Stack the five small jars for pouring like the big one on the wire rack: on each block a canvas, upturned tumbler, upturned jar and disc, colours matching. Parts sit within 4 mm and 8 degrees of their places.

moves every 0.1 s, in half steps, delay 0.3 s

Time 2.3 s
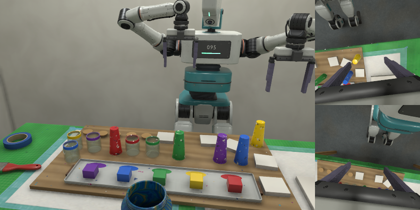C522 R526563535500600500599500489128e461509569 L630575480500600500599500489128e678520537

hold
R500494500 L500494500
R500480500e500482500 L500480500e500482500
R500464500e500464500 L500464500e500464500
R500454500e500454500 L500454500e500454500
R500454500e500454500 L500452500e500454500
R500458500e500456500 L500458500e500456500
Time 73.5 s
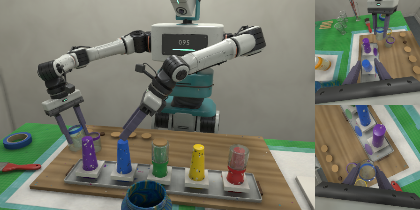C522 R427609446530595500431522431056e409549521 L473589419437578502506503600052e577522453

R576436504502510440500 L532450531494524543500
R576436504503510438500 L535452530496524544500
R576438501503510438500 L535452530496524544500
R575436502502510440500 L537452531494524543500
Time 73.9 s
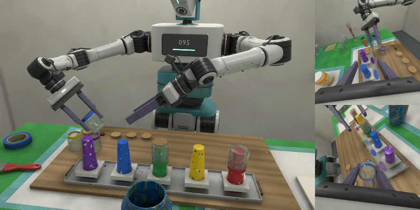C522 R444594446569573496442552437056e408552523 L480577425418556511521512597075e600530451

R573436501502512440500 L538452533494524543500
R572434503500512438500 L540450534494524543500
R572432503500510438500 L541450535494524543500
R573432501502510440500 L541450535493522540500e511542515
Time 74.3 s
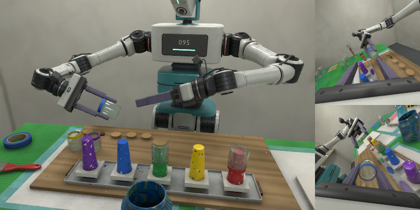C522 R461581447593535491466574442056e409559526 L488567432407528524532525592075e613546454

R572434500502510442500 L537454534496520536500e506530512
R566442498501508451500 L523464534496516529500e496530509
R555452495501508461500 L505476531496512522500e486526505
R538470495502506474500 L495488521498508513500
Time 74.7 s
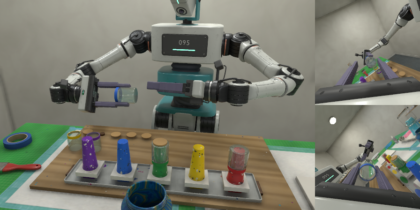C522 R477566447598491483498583444056e411570533 L497556439408502539536540584075e618559459

R522486496501502486500 L490498510500506507500
R511494498
R503498500
hold
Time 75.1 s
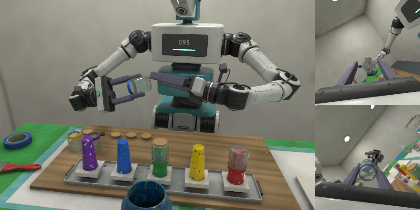C522 R487557446592467478516582445056e415579536 L498551445412490546537547580075e617563460

hold
L486506505
L470512511
L459516512
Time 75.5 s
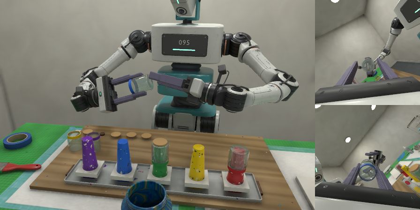C522 R488557446591466478517582445056e416580535 L498552445413489547537547580075e615564460

L455516512
L461514509
L473510507500500500477
L486506502
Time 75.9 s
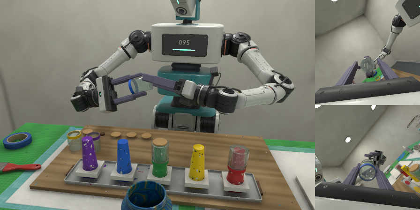C522 R488557446591466478517582445056e416580535 L491554447413489547537547580075e611566459

hold
L500500500
hold
hold
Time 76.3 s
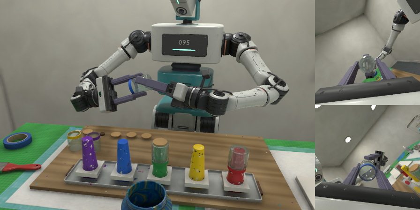C522 R488557446591466478517582445056e416580535 L486556448413489547537547580058e606567459

R501500498500500500518 L502500501500500500492
hold
hold
hold
hold
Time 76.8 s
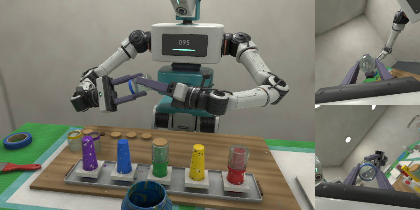C522 R488557446592466478517582445056e416580535 L486556448413489547537547580057e607567459

hold
R497502500 L501498498
R484506505 L507496497
R466514510499500502500 L519492494
R439528515499498512500 L541486485500498497500
R420542521498496526500 L552484473501494491500
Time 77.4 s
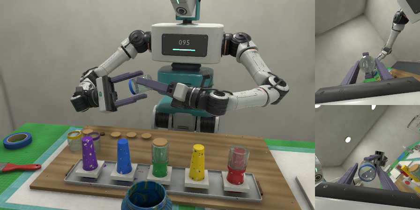C522 R488557446591466478517582445074e416580535 L486556448413489547537547580057e607567459

R419552523498492543500 L527500460504488478500
R426558523500490554500 L490522449506482465500e515444483
R430558521498488560500 L469536448506478457500
R433558521499488563500 L461538455506476455500
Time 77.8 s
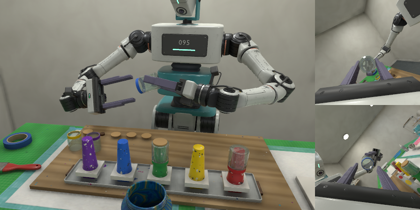C522 R476563449595475479510582444074e413576538 L494554445411491545537545581057e613565459

R437556519499488563500 L460536463507474456500
R437554519500488562500 L462534467507474456500
R435554517500488562500 L465534467506476455500
R433554518497488562500 L465534467504476456500
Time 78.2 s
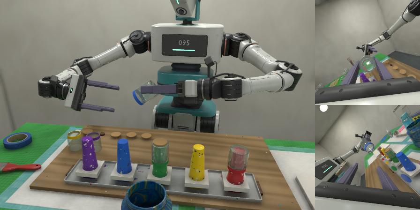C522 R460576454598517487479579443074e407564537 L489560434407517532535531588057e614552455

R431554517497488562500 L465534470506474457500
R430552518499490563500 L467534471507474456500
R428552517499490563500 L468534469507474456500
R424550516497488562500 L468536469506476457500
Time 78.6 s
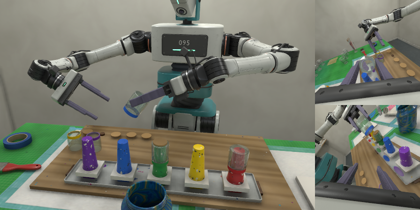C522 R446587458580559495451562439074e404556535 L481568427413546516526516595057e605535452

R422552515498488560500 L471538472504478461500
R422552515499490559500e495486511 L475536477503480465500
R433552514499492553500e495490514 L485534484503484472500
R447550511498492543500 L490530490502488480500
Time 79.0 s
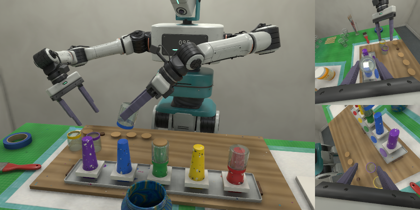C522 R430599462545589499433533433074e403550537 L473576420430572505511504599057e586520453

R468538507499494529500 L496522495501492488500
R486524502501498516500 L498512499502496494500
L501504498
L500502500500500500500
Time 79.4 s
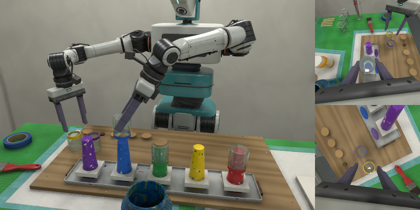C522 R415610465507600500430505428074e402549539 L470583416448585499500500600057e568518457

hold
hold
R502514501 L500514500
R502528501 L500532500
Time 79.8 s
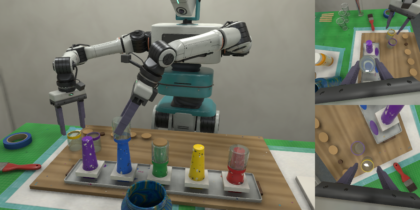C522 R414613465500600500431500428074e402549539 L469585416450587499498500600057e566519458

R500538503 L500548500
R500542500499498502500 L501554498
R500544500 L500556500
R500542500500500500500 L500552500e491522499
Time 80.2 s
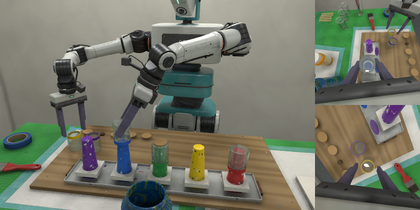C522 R414616465501600500431501428074e402550539 L469588416450586499498500600057e566521457

R500534500 L500540500
R500522500500500500478 L500526500500500500515
R500510500 L502514501
hold
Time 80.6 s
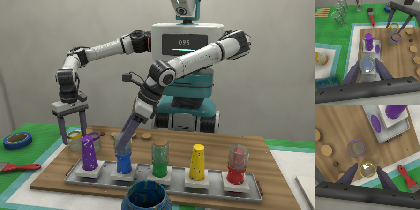C522 R414625465500600500431500427074e402553539 L469600416450587499498500600057e565526457

R500500500
hold
L500500500
R500498500500500500494 L500498500
